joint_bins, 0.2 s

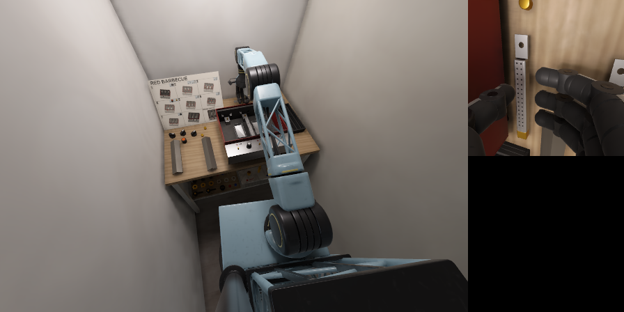R joints -3 67 -6 42 3 87 -8, 909 9 76, -28 -4 -96, 95 13 -28, 26, tips 0 -53 175, 30 -3 167, 0 -4 167, -30 -3 168. Torso joints 497. Base. Camera 9 194 794, 53 -7 -84, -13 -99 0

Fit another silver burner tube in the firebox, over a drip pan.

130 111 121 154 134 109 119 43 128 128 128 128 128 128 128 128 128 128 128 128 128 128 128 128
